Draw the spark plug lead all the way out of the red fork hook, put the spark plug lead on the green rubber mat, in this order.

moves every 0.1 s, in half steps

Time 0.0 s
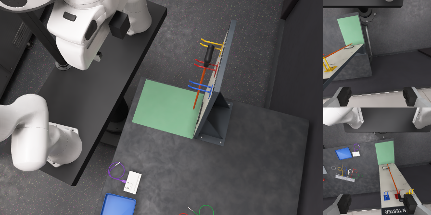C573 R465629321500600500541500591080e376642294 L539642386500600500541500591080e460642453

hold
R507506504495496497500
R521518509488488495500
R533528516484480492500
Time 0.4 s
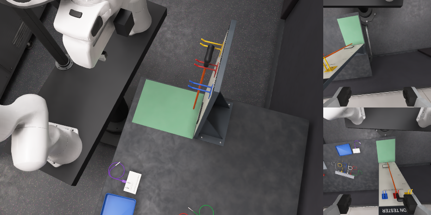C573 R468631322503600494536504593080e376642295 L539642386500600500541500591080e460642453

R539534517479476491500
R539534517477474489500
R540532519476472487500
R540530519476472487500
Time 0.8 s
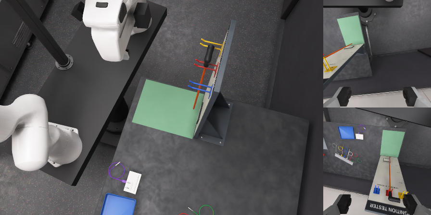C573 R476638326511598481520517597080e376642296 L539642386500600500541500591080e460642453

R539530517476474487500
R539530515476474487500
R536528514476472487500
R534526514476472487500
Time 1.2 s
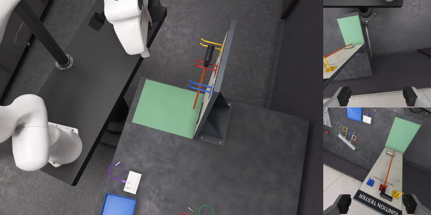C573 R484644329524592468502533594080e375642296 L539642386500600500541500591080e460642453

R534524514476474487500
R534524512476474487500
R533522510478472487500
R532522511478472487500
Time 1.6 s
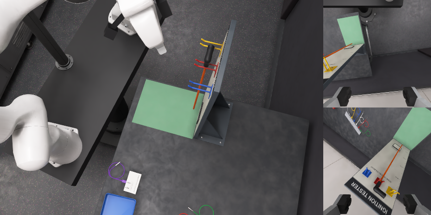C573 R493650332541581458485551584080e373642296 L539642386500600500541500591080e460642453

R530520511476472487460
R529518509476472487500
R529518507478472487500
R526516506478472487500
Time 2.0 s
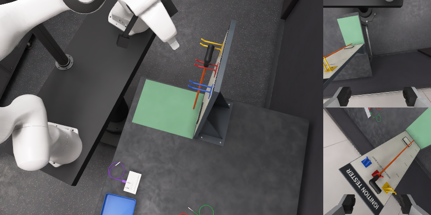C573 R499654334556569454474567570057e370642296 L539642386500600500541500591080e460642453

R526514506476472487500
R524514506476472487500
R524514504479474489500
R523510502479474489500
